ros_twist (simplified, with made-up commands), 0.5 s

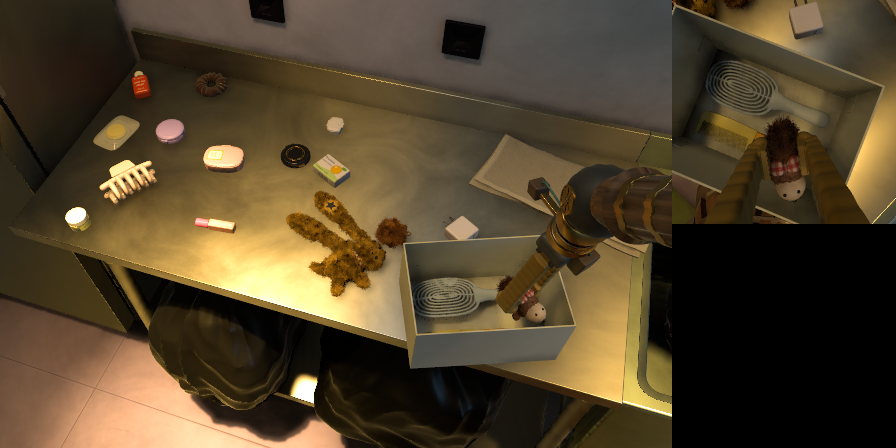R 540 -125 140, 17 3 -99, 19 -98 0, 30. Camera 153 347 1088, 55 -20 -81, -37 -93 -3

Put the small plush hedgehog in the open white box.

twist: {linear: {x: 0.001, y: 0.000, z: -0.156}, angular: {x: 0.00, y: 0.00, z: 0.00}}
gripper: {position: 0.029}
